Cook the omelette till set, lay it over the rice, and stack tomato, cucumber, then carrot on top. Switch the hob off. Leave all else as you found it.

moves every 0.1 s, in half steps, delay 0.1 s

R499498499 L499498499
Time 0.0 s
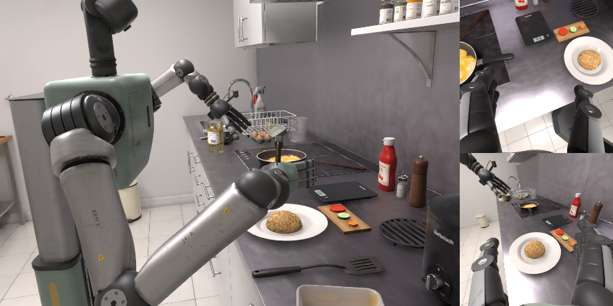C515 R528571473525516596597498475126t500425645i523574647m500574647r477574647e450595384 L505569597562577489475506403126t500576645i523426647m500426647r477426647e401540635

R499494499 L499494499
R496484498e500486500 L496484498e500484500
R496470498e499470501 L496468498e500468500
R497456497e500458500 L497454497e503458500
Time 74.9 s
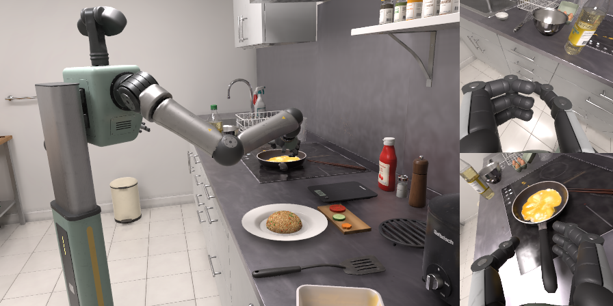C515 R552597632501555584596524483056t500462645i523536647m500536646r477536647e494569529 L383591759567553551560501420000t500500645i523489609m500489608r477489609e293588671

hold
hold
hold
hold
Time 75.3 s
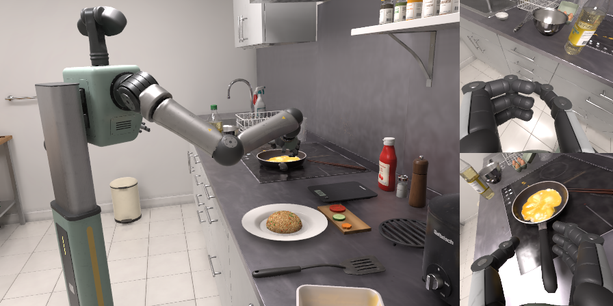C515 R552597632501555584596524483056t500462645i523536647m500536646r477536647e494569529 L383591759567553551560501420000t500500645i523489609m500489608r477489609e293588671

hold
hold
hold
hold
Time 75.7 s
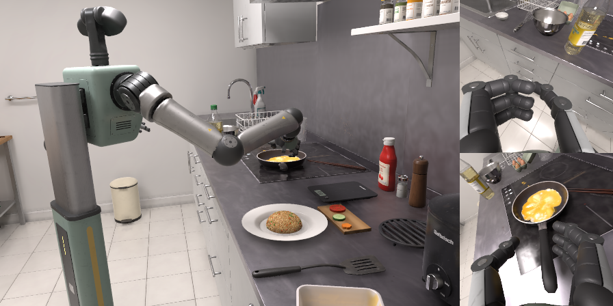C515 R552597632501555584596524483056t500462645i523536647m500536646r477536647e494569529 L383591759567553551560501420000t500500645i523489609m500489608r477489609e293588671

hold
hold
hold
hold
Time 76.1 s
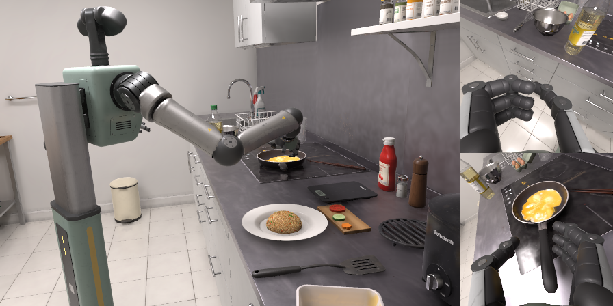C515 R552597632501555584596524483056t500462645i523536647m500536646r477536647e494569529 L383591759567553551560501420000t500500645i523489609m500489608r477489609e293588671

hold
hold
hold
hold
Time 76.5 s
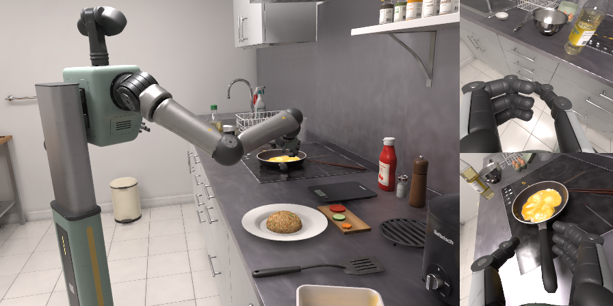C515 R552597632501555584596524483056t500462645i523536647m500536646r477536647e494569529 L383591759567553551560501420000t500500645i523489609m500489608r477489609e293588671

hold
hold
hold
hold
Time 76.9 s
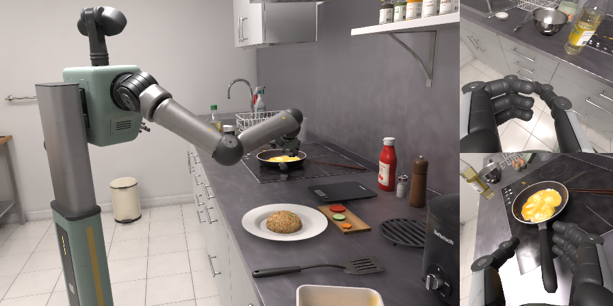C515 R552597632501555584596524483056t500462645i523536647m500536646r477536647e494569529 L383591759567553551560501420000t500500645i523489609m500489608r477489609e293588671

hold
hold
hold
hold
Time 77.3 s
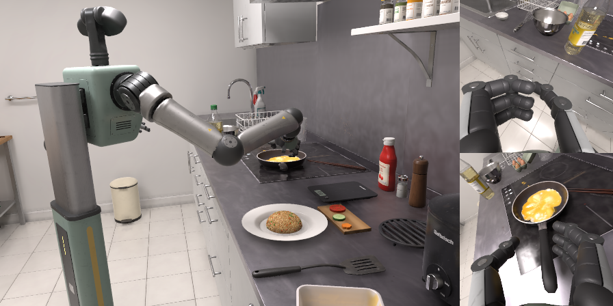C515 R552597632501555584596524483056t500462645i523536647m500536646r477536647e494569529 L383591759567553551560501420000t500500645i523489609m500489608r477489609e293588671

hold
hold
hold
hold
